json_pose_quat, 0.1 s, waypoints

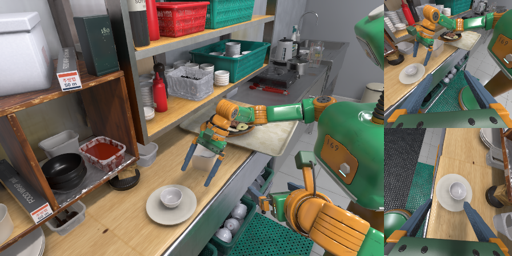R 490 -77 119, 48 22 -85, 71 -67 22, 80. L 343 128 236, -7 -84 -54, -100 6 4, 80. Camera 554 480 623, -9 -86 -51, -99 13 -4
{"right": {"position": [0.490, -0.077, 0.119], "rotation": [0.001, -0.871, -0.407, -0.274], "gripper": 0.080}, "left": {"position": [0.343, 0.128, 0.236], "rotation": [0.361, 0.609, -0.631, 0.317], "gripper": 0.080}}

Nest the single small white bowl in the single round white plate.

{"right": {"position": [0.490, -0.073, 0.119], "rotation": [-0.001, -0.869, -0.408, -0.278]}, "left": {"position": [0.343, 0.127, 0.236], "rotation": [0.361, 0.608, -0.633, 0.315]}}
